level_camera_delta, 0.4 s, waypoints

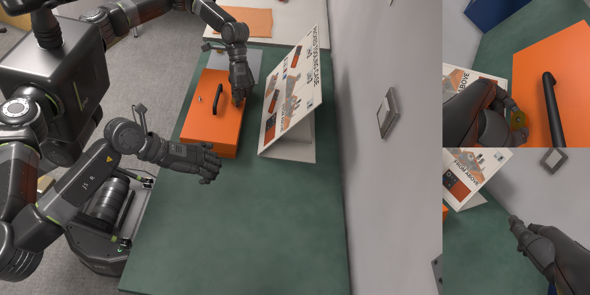R -61 669 475, 17 99 2, 98 -17 9, 0, tips 64 96 79, 23 77 104, 5 80 110, -13 75 105, -31 66 89. L 54 771 862, 0 100 0, -20 0 98, 12, tips 16 -28 124, 16 -66 125, 6 -45 63, -10 -43 56, -22 -42 51. Base. Camera 862, 0 77 64, 100 0 0

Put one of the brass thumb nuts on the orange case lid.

R500501499500500498500t499500500i500500500m500499500r500499499l500500500 L499500499500597500488t501487497i501513496m500501501r500500500l501502501 B500500500
